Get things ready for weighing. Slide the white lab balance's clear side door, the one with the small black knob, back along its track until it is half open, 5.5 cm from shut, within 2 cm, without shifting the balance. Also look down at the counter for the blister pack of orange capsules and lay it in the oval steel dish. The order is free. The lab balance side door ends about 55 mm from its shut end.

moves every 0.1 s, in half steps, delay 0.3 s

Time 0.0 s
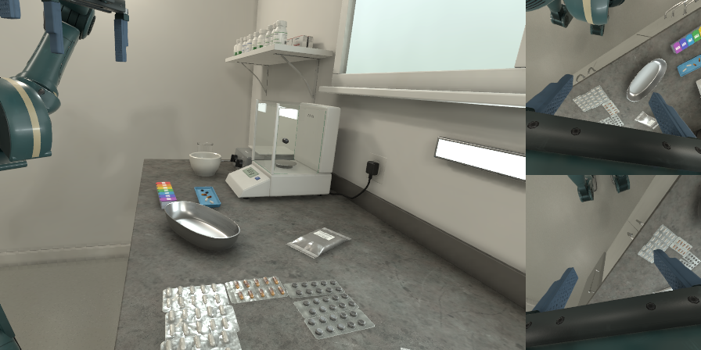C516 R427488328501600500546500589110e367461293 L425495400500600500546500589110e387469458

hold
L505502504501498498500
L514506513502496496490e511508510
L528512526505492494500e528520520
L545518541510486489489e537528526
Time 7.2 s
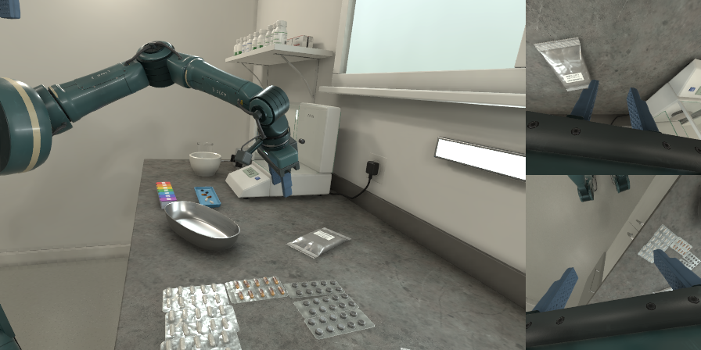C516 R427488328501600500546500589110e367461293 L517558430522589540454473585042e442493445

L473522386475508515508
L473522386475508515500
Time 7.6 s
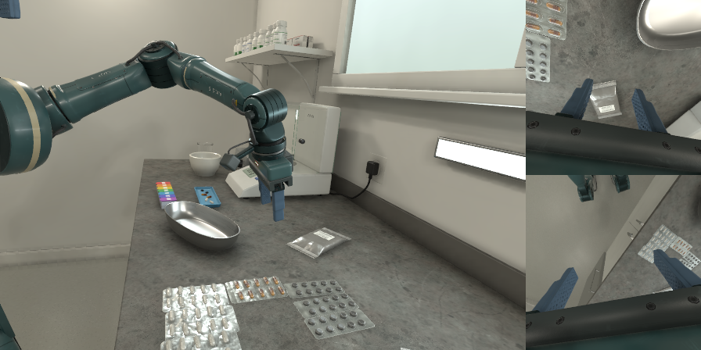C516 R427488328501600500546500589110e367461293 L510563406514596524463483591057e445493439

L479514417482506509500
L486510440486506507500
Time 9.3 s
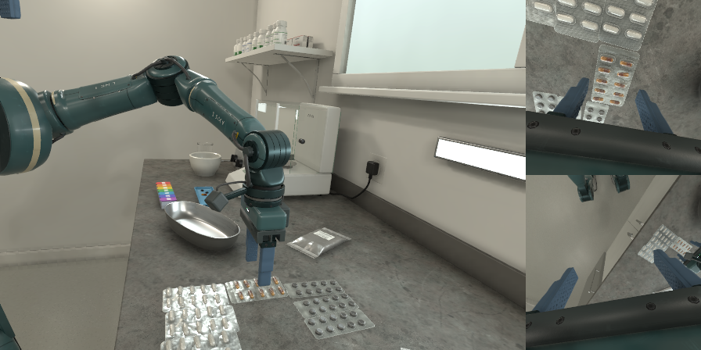C516 R427488328501600500546500589110e367461293 L504581375500600500471500596068e454501426

hold
L500502500
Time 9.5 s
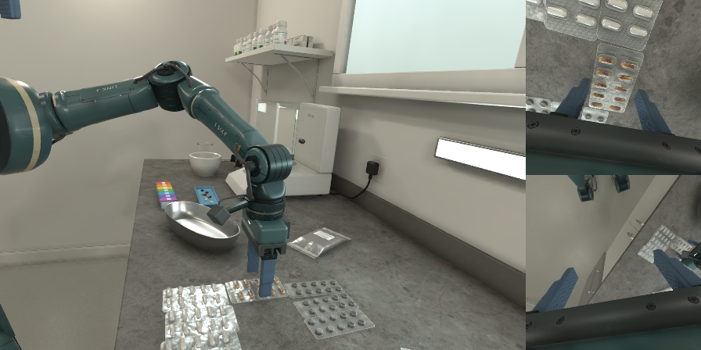C516 R427488328501600500546500589110e367461293 L505586376500600500471500596065e455504425

L500500500498500499497
hold
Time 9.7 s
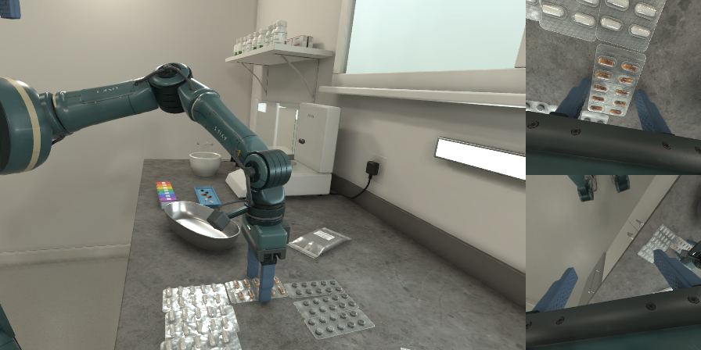C516 R427488328501600500546500589110e367461293 L505588375500600500471500596065e456505425

L500500500500500500497
hold
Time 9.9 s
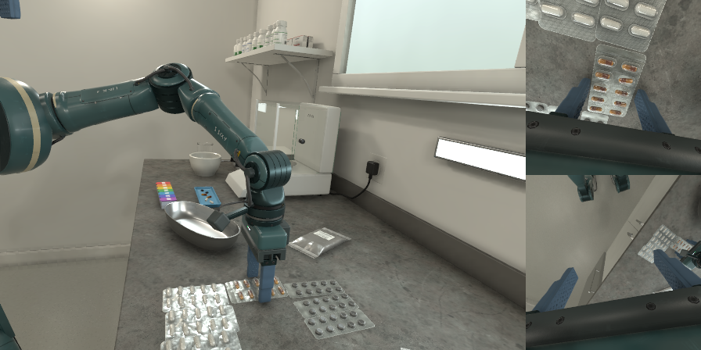C516 R427488328501600500546500589110e367461293 L505588375500600500471500596065e456505425

L500500500500500500497
hold
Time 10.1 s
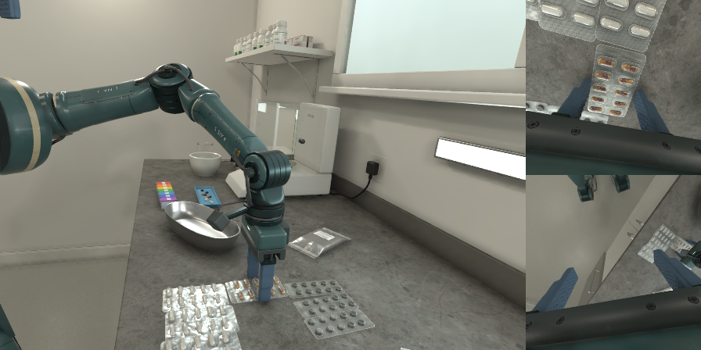C516 R427488328501600500546500589110e367461293 L505588375500600499471501596059e455505425

L500500500500500500497
hold
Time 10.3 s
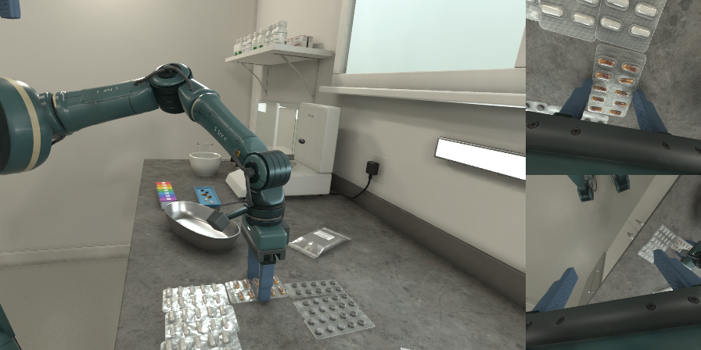C516 R427488328501600500546500589110e367461293 L505588375500600500471500596056e456505425

L500500500500500500497
hold
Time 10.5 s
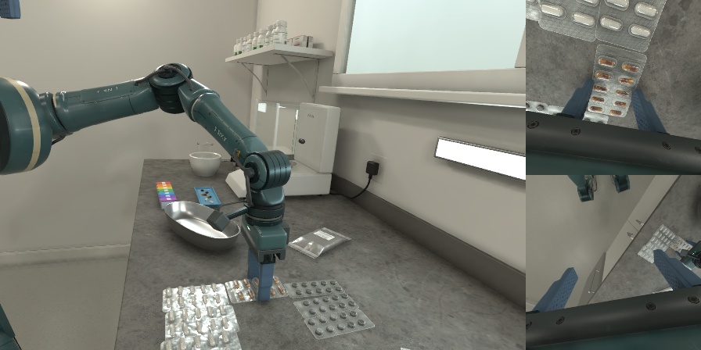C516 R427488328501600500546500589110e367461293 L505588375500600499471501596054e456505425

hold
hold
L500492500
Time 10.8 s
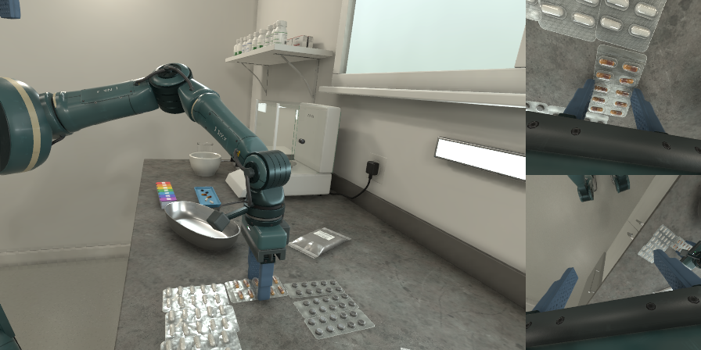C516 R427488328501600500546500589110e367461293 L505588375500600500471501596053e455505425

L499484502500498500500
L496472505500492500500
L493462510500486500500
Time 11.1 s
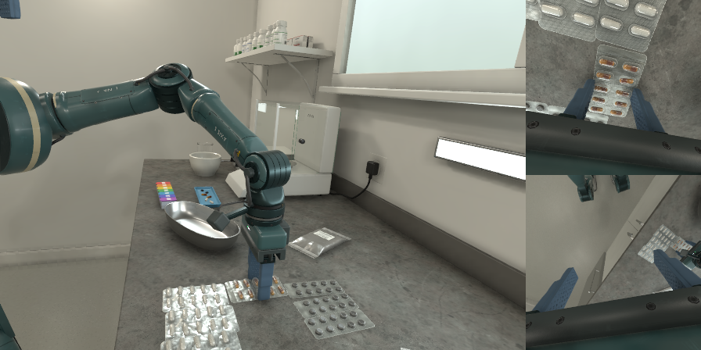C516 R427488328501600500546500589110e367461293 L505588375500600500471501596053e456505425

L489456515500476500500
L484454519500470500500
